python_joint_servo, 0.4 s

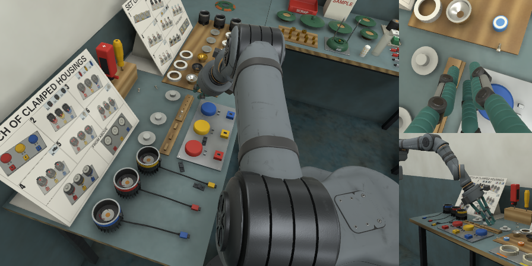R joints -29 106 80 59 49 19 82, 410 -507 866, 34 -43 -83, -56 -81 19, 19. Torso joints 873. Base. Camera 272 199 1521, 10 -62 -78, -95 -28 10
arm.servo_j([-0.513, 1.843, 1.399, 1.026, 0.853, 0.333, 1.426])
arm.gripper.move(0.019)
torso.move(0.873)
base.move(0.000, 0.000, 0.000)

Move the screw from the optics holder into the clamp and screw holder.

arm.servo_j([-0.665, 1.889, 1.522, 0.910, 0.832, -0.082, 1.332])
